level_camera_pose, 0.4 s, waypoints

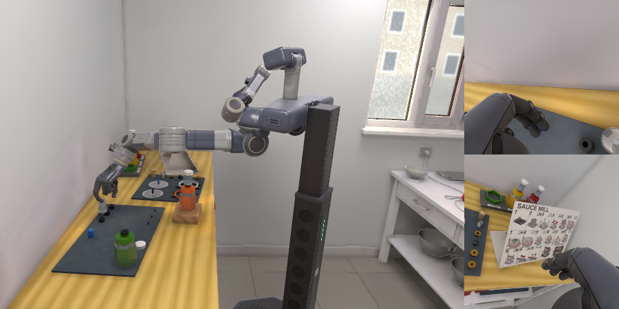R 56 337 1856, 0 100 0, -86 0 52, 96, tips 15 -12 123, 21 106 124, 4 106 125, -13 107 122, -28 104 102. L -467 614 1302, 0 100 0, 64 0 77, 43, tips 15 -18 124, 24 -76 125, 7 -76 125, -10 -40 66, -22 -39 59. Base. Camera 739, 2 30 95, 100 -6 0
R514584714500600500414500552096t500500500i500500500m500500500r500500500l500500500 L383653575500600500564500577043t500500500i500500500m500500500r500500500l500500500 B500500500

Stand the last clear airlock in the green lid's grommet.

L372658592500600500572500569043i500499500l500500499
